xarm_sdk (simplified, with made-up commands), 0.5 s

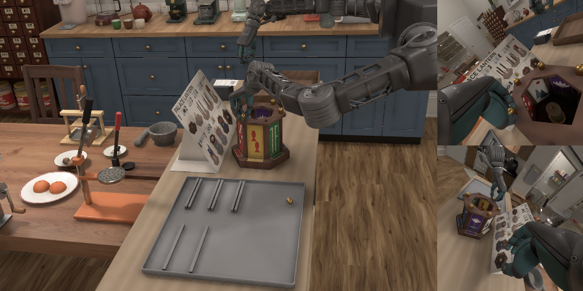R 574 -410 295, 0 0 -100, 50 87 0, 28, tips 15 26 124, 24 68 125, 6 69 125, -10 41 66. L 578 -44 212, 0 0 -100, -80 61 0, 9, tips 15 -33 124, 24 -57 126, 6 -57 125, -10 -43 56. Base. Camera 434 1578 988, 13 -87 -48, -99 -11 -7
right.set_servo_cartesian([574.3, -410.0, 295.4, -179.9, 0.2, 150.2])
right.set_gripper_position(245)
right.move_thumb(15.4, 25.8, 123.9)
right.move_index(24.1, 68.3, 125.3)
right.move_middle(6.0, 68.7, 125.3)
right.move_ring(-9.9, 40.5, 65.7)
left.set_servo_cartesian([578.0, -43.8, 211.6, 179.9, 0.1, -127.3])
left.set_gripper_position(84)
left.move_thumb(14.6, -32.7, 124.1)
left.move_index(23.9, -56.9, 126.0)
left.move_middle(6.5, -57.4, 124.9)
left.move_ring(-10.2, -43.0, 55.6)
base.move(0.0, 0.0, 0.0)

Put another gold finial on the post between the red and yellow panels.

right.set_servo_cartesian([574.3, -410.3, 295.5, -179.9, 0.2, 150.2])
right.set_gripper_position(240)
right.move_thumb(15.4, 25.4, 124.0)
right.move_index(24.1, 68.3, 125.2)
right.move_middle(6.1, 68.2, 124.5)
right.move_ring(-9.9, 40.2, 65.4)
left.set_servo_cartesian([578.1, -43.9, 211.6, 179.9, 0.1, -127.4])
left.set_gripper_position(126)
left.move_thumb(14.5, -29.2, 124.2)
left.move_index(24.1, -60.2, 126.0)
left.move_middle(6.5, -60.7, 125.0)
left.move_ring(-10.2, -42.9, 55.6)
base.move(0.0, 0.1, 0.0)
